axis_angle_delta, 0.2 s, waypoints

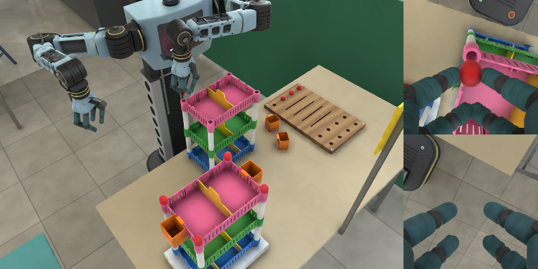R 234 -449 325, 0 1 -100, 55 -84 0, 23, tips 19 -20 131, 19 20 131, -19 20 131, -19 -20 131. L 326 -120 378, 0 1 -100, -38 93 1, 15, tips 19 16 130, 19 -16 132, -19 -4 127, -19 6 127. Base. Camera 1152 -543 1144, -59 34 -74, 54 84 -5

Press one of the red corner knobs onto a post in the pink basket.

right position: 0.0 0.0 0.0; gripper: 2.4; thumb: 0.0 0.0 0.0; index: 0.0 0.0 0.0; middle: 0.0 0.0 0.0; ring: 0.0 0.0 0.0
left position: 0.0 0.0 -0.4; rotation: -0.86 -0.03 -0.52 0.3; gripper: 0.1; thumb: 0.0 -2.6 -1.3; index: 0.0 4.0 -2.6; middle: 0.0 2.5 -1.8; ring: 0.0 -2.5 -1.8
base: 0.0 0.0 0.0
